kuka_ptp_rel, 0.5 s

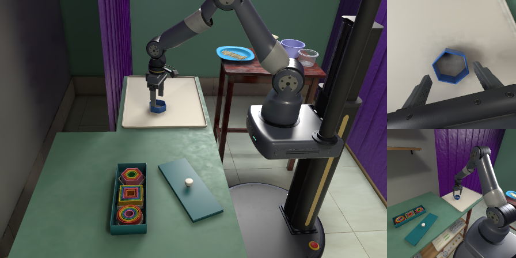R joints 21 48 78 0 53 2, 531 -180 58, 0 -1 -100, 38 92 -1, 80. Torso joints 486. Base. Camera 581 1075 754, -14 -82 -56, -99 13 6

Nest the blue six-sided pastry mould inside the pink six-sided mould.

PTP_REL {A1 0.04, A2 1.13, A3 0.54, A4 -0.01, A5 -1.67, A6 -0.03}
